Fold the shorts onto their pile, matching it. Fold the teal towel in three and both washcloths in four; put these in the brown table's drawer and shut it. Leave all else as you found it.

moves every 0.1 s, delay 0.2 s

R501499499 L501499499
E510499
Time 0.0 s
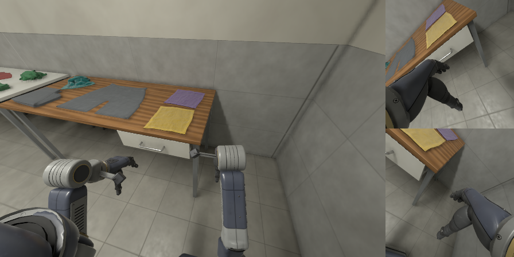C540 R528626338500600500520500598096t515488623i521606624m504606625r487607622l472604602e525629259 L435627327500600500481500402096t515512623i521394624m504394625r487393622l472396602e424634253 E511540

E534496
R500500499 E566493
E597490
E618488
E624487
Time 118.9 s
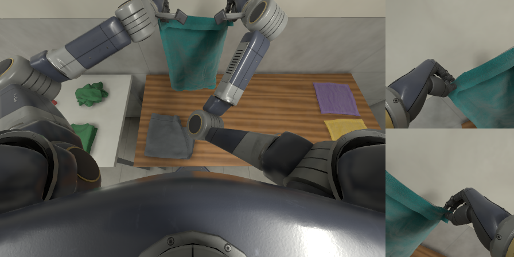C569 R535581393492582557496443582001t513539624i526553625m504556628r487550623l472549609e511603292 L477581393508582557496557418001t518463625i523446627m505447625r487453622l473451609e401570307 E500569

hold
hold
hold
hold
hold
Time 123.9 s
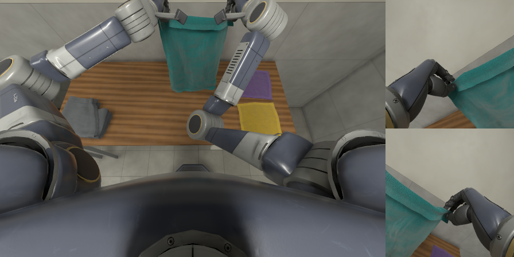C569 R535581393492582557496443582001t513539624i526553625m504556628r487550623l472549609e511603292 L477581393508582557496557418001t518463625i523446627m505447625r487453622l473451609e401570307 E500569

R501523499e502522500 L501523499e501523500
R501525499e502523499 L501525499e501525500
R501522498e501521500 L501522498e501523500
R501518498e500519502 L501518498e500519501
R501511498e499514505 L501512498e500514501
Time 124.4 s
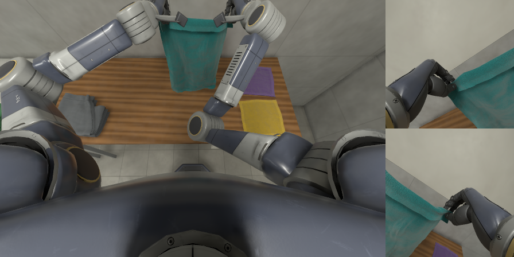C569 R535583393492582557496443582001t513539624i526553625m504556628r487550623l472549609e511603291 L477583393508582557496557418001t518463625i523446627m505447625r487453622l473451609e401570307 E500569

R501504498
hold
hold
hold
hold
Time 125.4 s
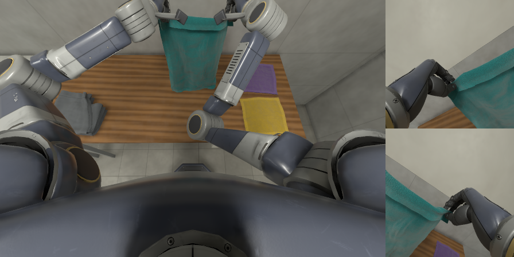C569 R535581393492582557496443582001t513539624i526553625m504557628r487550623l472549609e511603292 L477581393508582557496557418001t518463625i523446627m505447625r487453622l473451609e401570307 E500569

R500500489 L498500489
R499501485499500500500 L497501485499500500500
R498501481 L496501482
R498501480499500500500 L495501480499500501500
R498502481498500500500 L495502480e493499493
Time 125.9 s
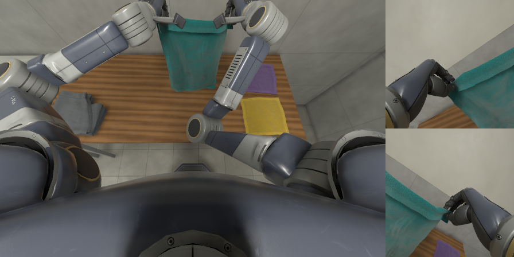C569 R534582388492582556496443582001t513539624i526553625m504556628r487550623l472549609e510604290 L475582388509582556496556418001t518463625i523446627m505447625r487453622l473451609e399571306 E500569

R498502481 L496502481498500500500
R498501481499500500500 L496502481
R499502481499500500500 L495501481
R499502480499500500500e497503490 L495501481499500501500
R499501482499500500500 L496502482498500501500
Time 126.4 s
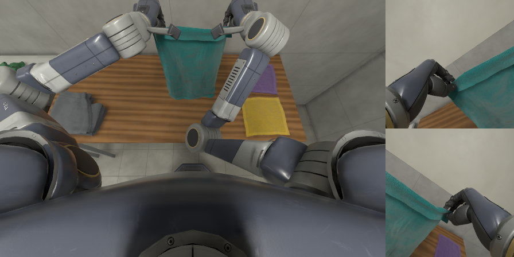C569 R532583378492583555496445583001t513539624i526554625m504556628r487550623l472549609e509608284 L473583378509583554496555416001t518463625i523446627m505447625r487453622l473451609e395571301 E500569

R499501485499500500500 L497501485
R500501488 L497501488e496498495
R501501491499500500500 L498501491
R502500495
hold
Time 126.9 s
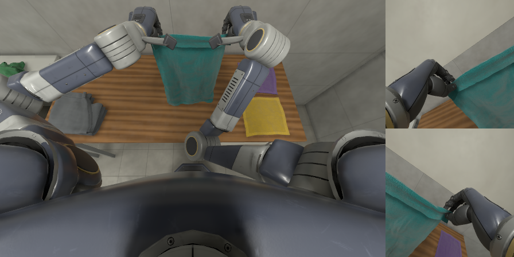C569 R531584370492584553496446584001t513539624i526554625m504556627r487550623l472549609e509611278 L471584370508584553496553416002t518463625i523446627m505447625r487453622l473451609e392572297 E500569

hold
hold
hold
hold
hold
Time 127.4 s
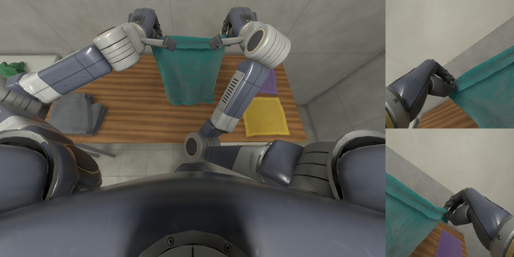C569 R531584369492585553496447585001t513539624i526554625m504556627r487550623l472549609e509611278 L470584369508584553496553416002t518463625i523446627m505447625r487453622l473451609e391572297 E500569

hold
hold
hold
hold
hold
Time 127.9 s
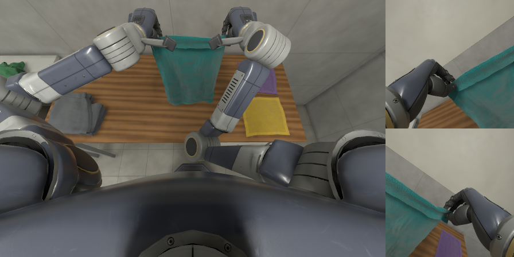C569 R531584369492585553496447585001t513539624i526554625m504556627r487550623l472549609e509611278 L470584369508584553495553416002t518463625i523446627m505447625r487453622l473451609e391572297 E500569

hold
hold
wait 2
R502503503 L500502503
R502507507 L500506508
R503510512 L500509513
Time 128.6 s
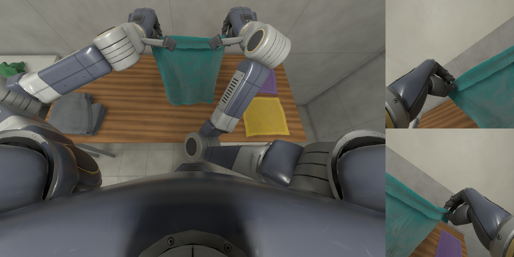C569 R531584370492584553496447585001t513539624i526554625m504556627r487550623l472549609e509611278 L470584369508584553496553416002t518463625i523446627m505447625r487453622l473451609e391572297 E500569

R503512516 L501511516
R503513517 L501513517
R503513517 L500513517e504504503
R502512517 L500512517
R502512516 L500512517
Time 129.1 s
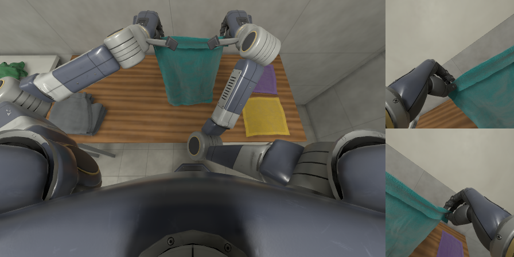C569 R531591378492585552496447585001t513539624i526554625m504556627r487550623l472549609e511612278 L471591377508585553496553415002t518463625i523446627m505447625r487453622l473451609e393576298 E500569

R503513516 L500512517
R502512517 L500512518
R502512518e501497507 L500513518
R503512518e500496508 L500512517
R503512517 L500512517
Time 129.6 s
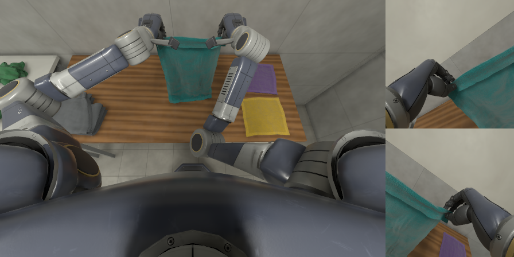C569 R531598387492585553496447585001t513539624i526554625m504556627r487550623l472549609e513613281 L471598387508585553495553415002t518463625i523446627m505447625r487453622l473451609e396579300 E500569

R502512517 L500512517500500500500e508501507
R502511517 L499512517e507499507
R502511517 L499511518
R502512517 L500512518
R502512517 L500512517
